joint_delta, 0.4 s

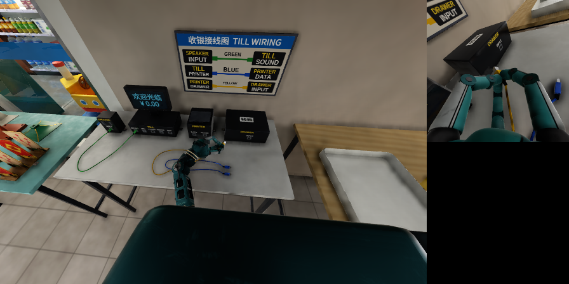R joints 71 19 75 -109 -51 -118, 42 -558 899, -79 -55 -26, -17 61 -77, 1, tips 0 0 144, 11 7 151, -12 7 151. Torso joints 595. Base. Head -85 50. Camera 37 -77 1488, 6 -64 -77, -100 -9 0

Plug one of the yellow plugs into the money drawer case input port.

R669423600418879416505t500505497i475486482m525485482 B500500500 E500500
